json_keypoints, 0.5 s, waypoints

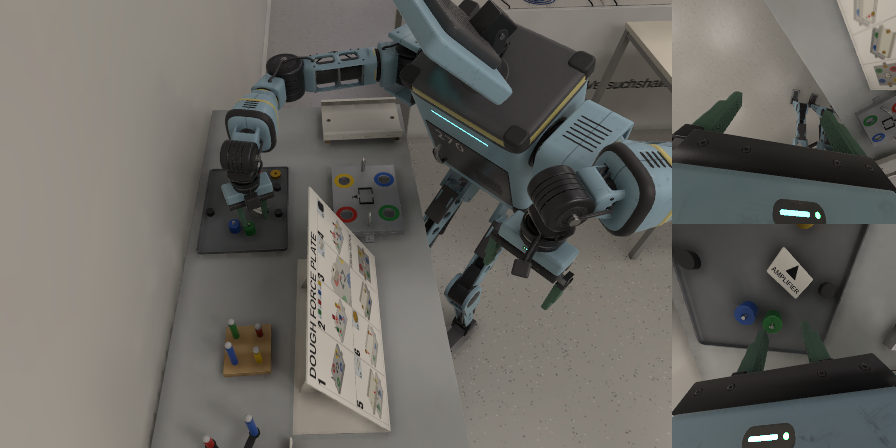R 611 -248 60, -1 1 -100, -95 30 1, 46. L 435 348 288, 0 0 -100, 0 -100 0, 110. Base. Camera 974 493 1006, -41 -48 -77, -75 66 -1
{"right": {"points": [612.2, -249.6, 180.3, 642.2, -258.3, 59.9, 579.7, -238.4, 60.8]}, "left": {"points": [435.1, 348.4, 407.7, 435.2, 283.4, 287.7, 435.1, 413.4, 287.7]}, "base": [0.0, 0.0, 0.000]}

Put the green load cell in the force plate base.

{"right": {"points": [624.9, -260.9, 180.0, 656.8, -263.7, 59.8, 591.8, -255.0, 60.3]}, "left": {"points": [434.5, 348.4, 407.9, 434.6, 283.4, 287.9, 434.5, 413.4, 287.9]}, "base": [0.0, 0.3, 0.000]}
